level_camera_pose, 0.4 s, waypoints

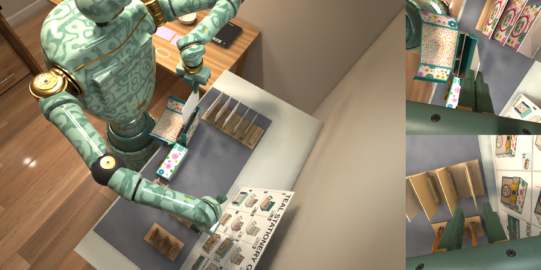R 49 915 126, -2 100 2, 83 3 -55, 28. L 22 764 586, 9 100 0, 91 -8 -40, 0. Base. Camera 1875, 6 89 46, 100 -7 0
R512729282498600502583503445028 L505691396509600500591492460000 B500500500

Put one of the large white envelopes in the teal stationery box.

L504722396507600498592493460000
